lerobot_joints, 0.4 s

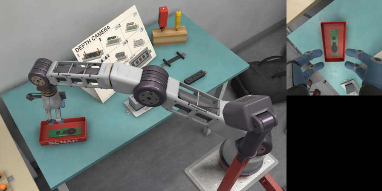R joints -44 58 40 0 82 73, 853 529 148, 1 1 -100, 87 -49 0, 54, tips 18 -35 134, 18 35 134, -18 35 135, -18 -35 135. Torso joints 333. Camera 92 653 1150, 50 -36 -79, -59 -81 0
{"j1.pos": -44.1, "j2.pos": 57.6, "j3.pos": 39.6, "j4.pos": 0.1, "j5.pos": 82.1, "j6.pos": 73.5, "grip.pos": 43, "thumb_x.pos": 18.4, "thumb_y.pos": -35.1, "thumb_z.pos": 134.3, "index_x.pos": 18.4, "index_y.pos": 34.7, "index_z.pos": 134.3, "middle_x.pos": -18.4, "middle_y.pos": 34.9, "middle_z.pos": 134.8, "ring_x.pos": -18.4, "ring_y.pos": -34.8, "ring_z.pos": 134.7, "t1.pos": 332.8}

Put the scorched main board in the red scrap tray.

{"done": true}
